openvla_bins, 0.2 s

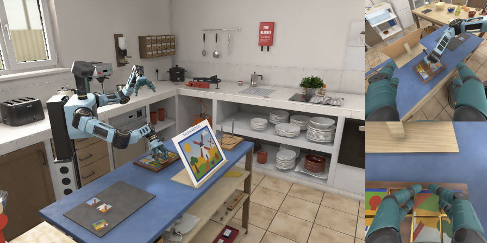R -125 243 1768, 46 88 -12, -60 21 -78, 11, tips 19 -16 129, 19 12 128, -19 33 131, -19 -33 131. L -265 -217 1919, 31 78 -54, -95 24 -21, 112, tips 19 66 131, 19 -66 131, -19 -66 131, -19 66 131. Base. Camera 848, -2 -95 -32

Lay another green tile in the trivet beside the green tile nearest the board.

128 128 128 128 128 128 88 128 115 129 128 142 130 128 140 129 128 116 129 128 128 128 128 128 128 255 128 128 128 128 128 128 128 128 128 128 128 128 128 128 128
